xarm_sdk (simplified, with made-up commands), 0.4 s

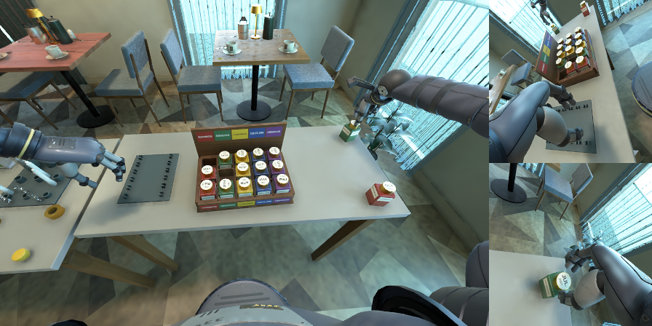R 675 -498 105, 0 0 -100, 86 -51 0, 42, tips 15 18 124, 24 76 126, 7 76 126, -10 40 66, -21 39 60. L 411 316 174, 0 0 -100, -36 93 0, 42, tips 15 -18 125, 24 -75 125, 7 -76 126, -10 -40 66, -21 -39 60. Base. Head -5 51. Camera 126 -6 552, 63 -5 -77, -9 -100 0
right.set_servo_cartesian([675.3, -498.5, 104.8, -179.9, -0.2, 59.6])
right.set_gripper_position(376)
right.move_thumb(14.8, 18.2, 124.5)
right.move_index(24.2, 75.6, 125.9)
right.move_middle(6.6, 75.6, 125.7)
right.move_ring(-9.8, 40.0, 66.0)
right.move_little(-21.4, 38.7, 59.6)
left.set_servo_cartesian([411.0, 316.3, 174.4, -179.9, -0.2, -158.8])
left.set_gripper_position(376)
left.move_thumb(15.2, -18.1, 124.7)
left.move_index(24.2, -75.1, 125.4)
left.move_middle(6.6, -76.1, 125.9)
left.move_ring(-9.7, -39.9, 66.1)
left.move_little(-20.9, -38.7, 59.9)
base.move(0.0, 0.0, 0.0)
head.move(-4.9, 50.8)

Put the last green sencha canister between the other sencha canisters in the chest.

right.set_servo_cartesian([675.5, -498.9, 85.0, -179.9, -0.2, 59.6])
right.set_gripper_position(264)
right.move_thumb(14.8, 23.2, 124.5)
right.move_index(24.2, 67.5, 125.9)
right.move_middle(6.5, 68.7, 125.7)
right.move_ring(-9.8, 40.0, 66.2)
right.move_little(-21.0, 39.1, 59.3)
left.set_servo_cartesian([411.2, 316.4, 174.3, -179.9, -0.2, -158.8])
left.move_thumb(15.3, -18.4, 124.7)
left.move_index(24.2, -74.4, 125.3)
left.move_middle(6.6, -75.6, 125.8)
left.move_ring(-9.8, -39.9, 65.6)
left.move_little(-20.6, -38.6, 59.9)
head.move(-4.8, 50.7)
